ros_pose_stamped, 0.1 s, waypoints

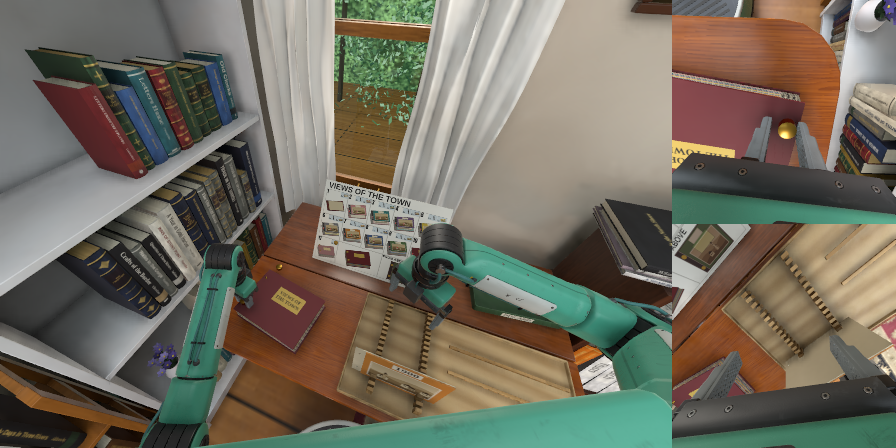R 401 -202 222, 1 0 -100, -84 -54 -1, 110. L 537 243 64, -1 0 -100, 58 81 0, 31. Base. Head -6 45. Camera 137 18 776, 70 -9 -71, -10 -99 2
right_pose: {position: {x: 0.4007, y: -0.2023, z: 0.2223}, orientation: {x: -0.877, y: 0.480, z: -0.002, w: 0.003}}
right_gripper: {position: 0.1100}
left_pose: {position: {x: 0.5367, y: 0.2434, z: 0.0642}, orientation: {x: -0.307, y: -0.952, z: 0.000, w: 0.005}}
left_gripper: {position: 0.0307}
base: {forward: 0.0000, left: 0.0000, turn_left: 0.000}
head: {pan: -0.104, tilt: 0.787}

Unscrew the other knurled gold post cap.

right_pose: {position: {x: 0.4010, y: -0.2012, z: 0.2222}, orientation: {x: -0.879, y: 0.477, z: 0.000, w: 0.005}}
left_pose: {position: {x: 0.5374, y: 0.2451, z: 0.0645}, orientation: {x: -0.673, y: -0.740, z: 0.003, w: 0.003}}
base: {forward: 0.0006, left: -0.0003, turn_left: -0.001}
head: {pan: -0.105, tilt: 0.790}
